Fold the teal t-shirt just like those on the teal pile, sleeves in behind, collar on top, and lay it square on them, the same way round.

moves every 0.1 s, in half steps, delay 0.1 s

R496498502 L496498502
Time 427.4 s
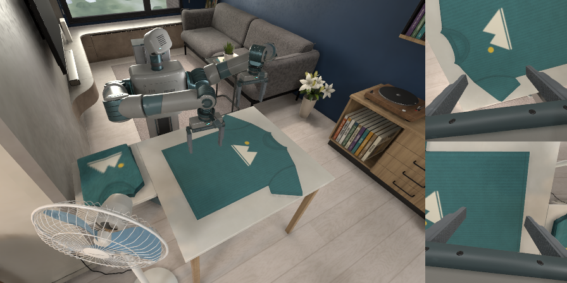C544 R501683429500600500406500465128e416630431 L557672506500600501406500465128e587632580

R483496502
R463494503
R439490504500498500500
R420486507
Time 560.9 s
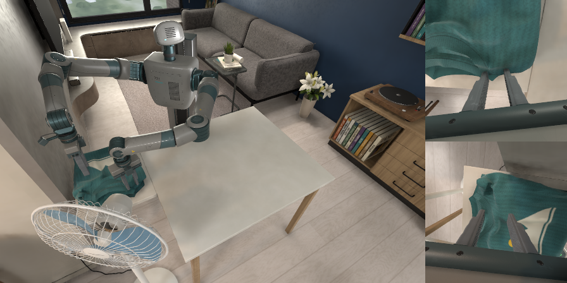C544 R366705412507599488453514587050e328621497 L412734411500600500576500565034e492662441

hold
hold
L503508496
L504506494
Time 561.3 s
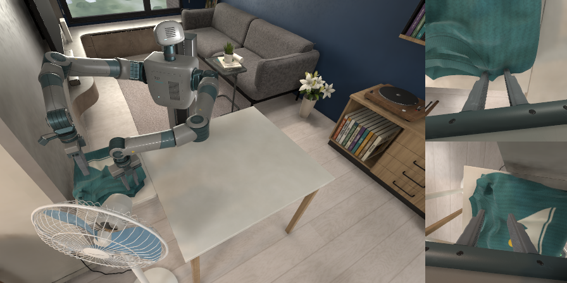C544 R366705412507599488453514587050e328621497 L412734411500600500576500565034e492662441

L505506488
L507506483
L509506478
L510506475
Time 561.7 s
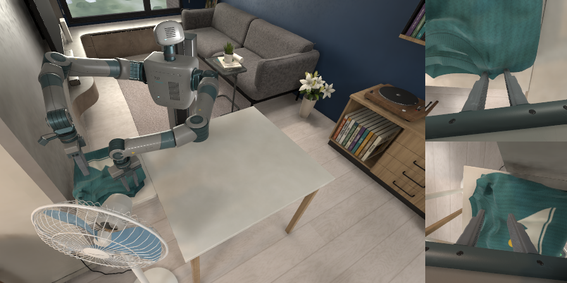C544 R366705412507599488453514587050e329621497 L412734410500600501576500565034e491663441

L508502476
L510498479
L508486485
L508470494499500498504
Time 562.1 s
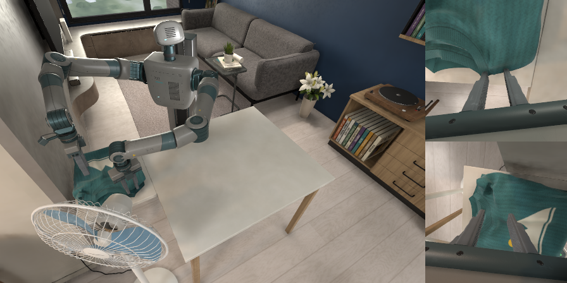C544 R366705412507599488453514587050e328621497 L413735406499600500576500565033e491663441

L515460512e512472501
Re506502495 L524460530
L531474543
L529488544
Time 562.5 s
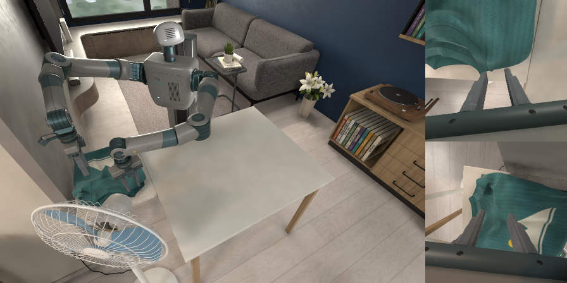C544 R366705412507599488453514587050e329622497 L416730408500600500576500565037e493660441

L522500534
hold
hold
hold
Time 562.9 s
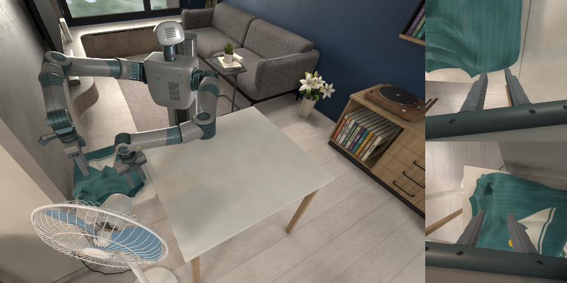C544 R366705412507599488453514587050e329621497 L419729412500600500576500565037e499658441

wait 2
L494508501
L487518500
L487526500
L489526501
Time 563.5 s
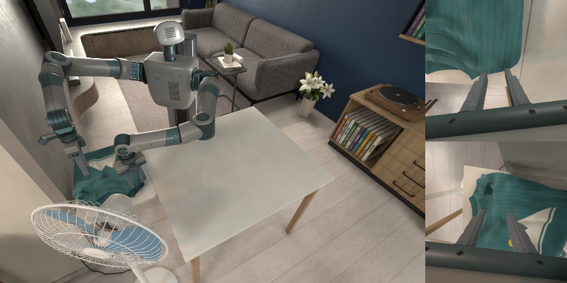C544 R366705412507599488453514587050e329621497 L417731412500600500576500565037e498659441

L494522501
L496518502
L499512503
L501508502
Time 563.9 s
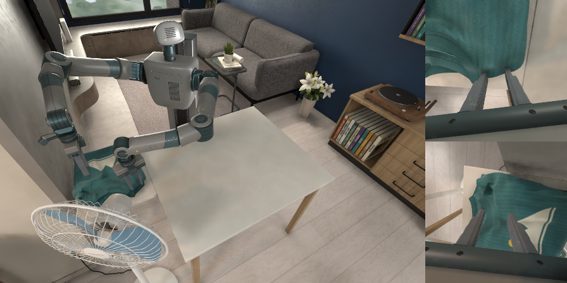C544 R366705412507599488453514587050e329621497 L416734412500600500576500565038e496661441

L501508502498500501493
hold
hold
hold
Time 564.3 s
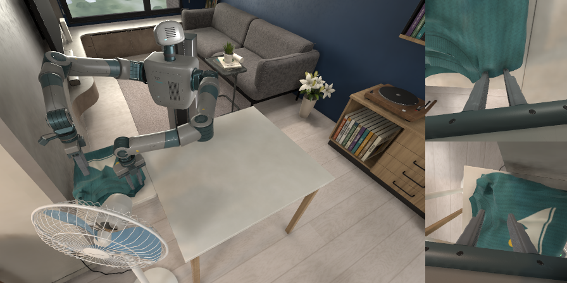C544 R366705412507599488453514587050e329621497 L417734413500600500576500565031e497661441

L498506501501498502493
hold
L498506501499500503493
L498506501498500501500
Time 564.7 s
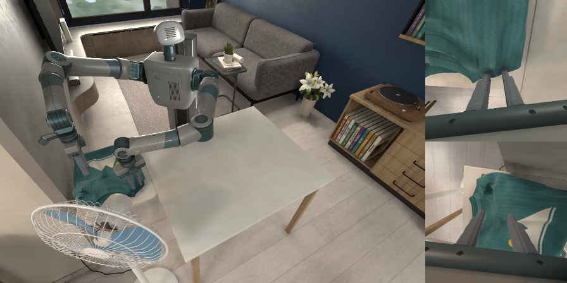C544 R366705412507599488453514587050e329621497 L417735412500600501576499565019e496661441

L498506501498500501494
hold
hold
L499506503498500501494
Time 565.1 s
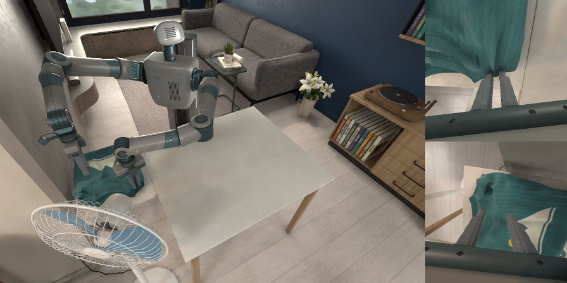C544 R366705412507599488453514587050e329621497 L416735412500600500576500565014e496662441

hold
hold
hold
L501504502500500500495
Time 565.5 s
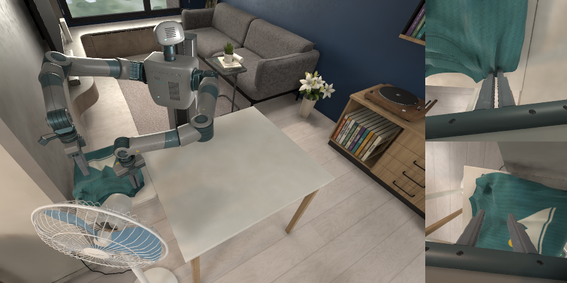C544 R366705412507599488453514587050e329621497 L416735412500600500576500565007e497662441

hold
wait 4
L502494504
L500484504500498500500
L501474506
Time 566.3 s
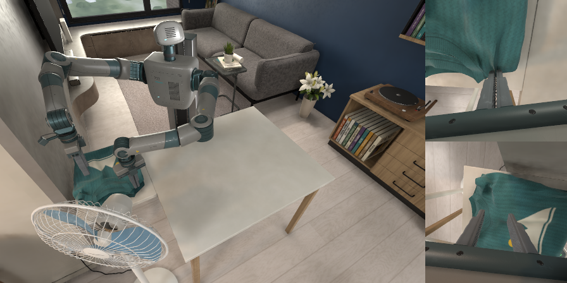C544 R366705412507599488453514587050e329621497 L416735412500600500576500565003e497661441

L500466509500496500500
L501462511500496500500
L502460513500494500500
L503458514500492500500
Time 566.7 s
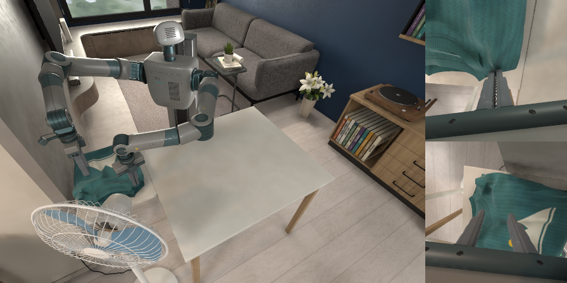C544 R366705412507599488453514587050e329621497 L416730413500600500575500566003e497659441

L503454519500490500500
L503452528500488500500
L505450536500486500500
L508450543500482500500
